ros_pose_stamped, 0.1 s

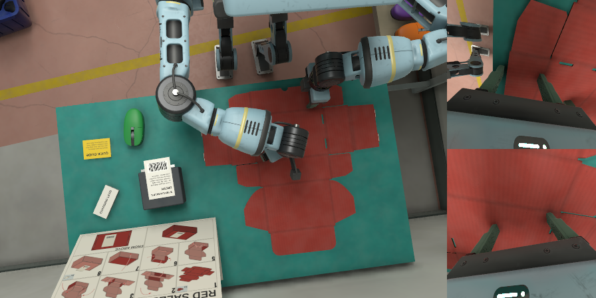R 559 -16 815, 2 1 -100, 36 -93 0, 99. L 397 102 815, 7 -1 -100, 100 -3 7, 70. Base. Camera 603 -208 1869, -6 2 -100, 13 99 1
right_pose: {position: {x: 0.5593, y: -0.0160, z: 0.8148}, orientation: {x: -0.983, y: -0.184, z: -0.010, w: 0.002}}
right_gripper: {position: 0.0992}
left_pose: {position: {x: 0.3966, y: 0.1023, z: 0.8149}, orientation: {x: 0.719, y: 0.695, z: 0.022, w: 0.025}}
left_gripper: {position: 0.0703}
base: {forward: 0.0000, left: 0.0000, turn_left: 0.000}

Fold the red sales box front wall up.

right_pose: {position: {x: 0.5582, y: -0.0177, z: 0.7918}, orientation: {x: -0.982, y: -0.187, z: -0.003, w: 0.000}}
right_gripper: {position: 0.1000}
left_pose: {position: {x: 0.4087, y: 0.1023, z: 0.8119}, orientation: {x: 0.718, y: 0.695, z: 0.025, w: 0.031}}
left_gripper: {position: 0.0701}
base: {forward: -0.0002, left: -0.0001, turn_left: 0.000}
